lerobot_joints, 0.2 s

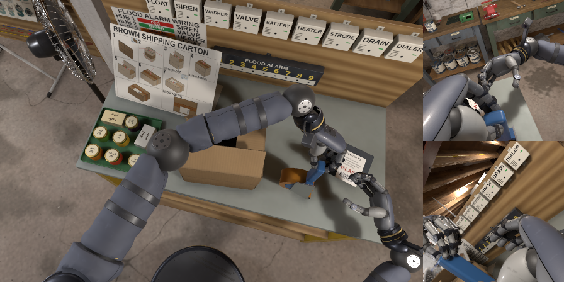R joints 17 19 17 83 105 -70 9, 571 -252 242, 2 100 5, 99 -2 13, 62, tips 15 8 124, 21 86 125, 4 85 125, -13 86 122, -28 88 109. L joints 89 1 -79 50 117 -69 -20, 570 -138 300, -37 -16 -92, -32 95 -3, 16, tips 11 -33 124, 20 -62 125, 4 -65 126, -12 -53 120, -28 -60 109. Torso joints 795. Base. Camera 260 33 992, 33 17 -93, 43 -90 -1
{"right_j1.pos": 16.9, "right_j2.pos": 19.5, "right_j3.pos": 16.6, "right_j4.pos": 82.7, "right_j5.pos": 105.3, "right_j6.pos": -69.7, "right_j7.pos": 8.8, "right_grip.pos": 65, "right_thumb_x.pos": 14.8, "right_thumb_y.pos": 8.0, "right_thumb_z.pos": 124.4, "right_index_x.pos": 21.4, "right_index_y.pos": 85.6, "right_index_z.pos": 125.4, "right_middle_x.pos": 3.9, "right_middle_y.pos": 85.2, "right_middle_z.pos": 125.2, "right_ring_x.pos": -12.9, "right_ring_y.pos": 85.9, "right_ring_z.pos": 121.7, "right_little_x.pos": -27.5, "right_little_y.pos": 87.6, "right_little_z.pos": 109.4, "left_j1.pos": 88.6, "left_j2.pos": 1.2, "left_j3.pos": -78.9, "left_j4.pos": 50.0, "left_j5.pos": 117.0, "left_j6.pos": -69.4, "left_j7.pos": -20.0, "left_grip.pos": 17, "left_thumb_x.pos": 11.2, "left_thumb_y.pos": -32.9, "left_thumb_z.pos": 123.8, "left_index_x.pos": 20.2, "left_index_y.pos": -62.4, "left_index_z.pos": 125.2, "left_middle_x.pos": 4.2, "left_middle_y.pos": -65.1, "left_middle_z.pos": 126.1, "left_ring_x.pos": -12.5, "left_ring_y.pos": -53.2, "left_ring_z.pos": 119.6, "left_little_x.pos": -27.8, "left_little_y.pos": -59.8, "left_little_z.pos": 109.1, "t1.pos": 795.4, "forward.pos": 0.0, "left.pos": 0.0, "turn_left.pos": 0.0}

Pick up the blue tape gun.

{"right_j1.pos": 16.6, "right_j2.pos": 18.9, "right_j3.pos": 16.1, "right_j4.pos": 84.0, "right_j5.pos": 104.6, "right_j6.pos": -68.9, "right_j7.pos": 9.5, "right_grip.pos": 65, "right_thumb_x.pos": 14.1, "right_thumb_y.pos": 7.5, "right_thumb_z.pos": 124.6, "right_index_x.pos": 21.3, "right_index_y.pos": 85.7, "right_index_z.pos": 125.4, "right_middle_x.pos": 4.0, "right_middle_y.pos": 84.6, "right_middle_z.pos": 125.8, "right_ring_x.pos": -12.9, "right_ring_y.pos": 86.0, "right_ring_z.pos": 121.7, "right_little_x.pos": -27.7, "right_little_y.pos": 87.2, "right_little_z.pos": 109.5, "left_j1.pos": 88.9, "left_j2.pos": 1.4, "left_j3.pos": -79.4, "left_j4.pos": 49.2, "left_j5.pos": 118.2, "left_j6.pos": -69.6, "left_j7.pos": -14.5, "left_grip.pos": 1, "left_thumb_x.pos": 18.2, "left_thumb_y.pos": -66.9, "left_thumb_z.pos": 107.8, "left_index_x.pos": 19.9, "left_index_y.pos": -42.6, "left_index_z.pos": 117.2, "left_middle_x.pos": 4.6, "left_middle_y.pos": -50.8, "left_middle_z.pos": 120.0, "left_ring_x.pos": -12.4, "left_ring_y.pos": -54.3, "left_ring_z.pos": 120.7, "left_little_x.pos": -27.6, "left_little_y.pos": -60.6, "left_little_z.pos": 109.2, "t1.pos": 794.1, "forward.pos": 0.0, "left.pos": 0.0, "turn_left.pos": 0.0}
